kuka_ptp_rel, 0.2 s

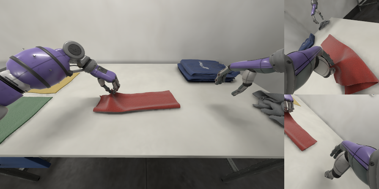R joints 129 83 -78 109 91 -63 7, 526 -344 942, 8 3 -100, 94 34 9, 55, tips 14 12 124, 21 82 125, 4 82 125, -13 82 121. L joints 115 43 -70 75 110 -77 -63, 602 160 860, 10 -2 -99, 0 100 -2, 2, tips 16 -42 122, 21 -59 125, 4 -58 125, -13 -54 122. Torso joints 275. Base. Head 0 40. Camera 210 0 1167, 77 0 -64, 0 -100 0

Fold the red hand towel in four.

R: GRIP(55.6)
L: PTP_REL {A1 1.95, A2 0.17, A3 -1.53, A4 -0.03, A5 1.32, A6 -0.07, A7 0.33}
L: GRIP(0.0)
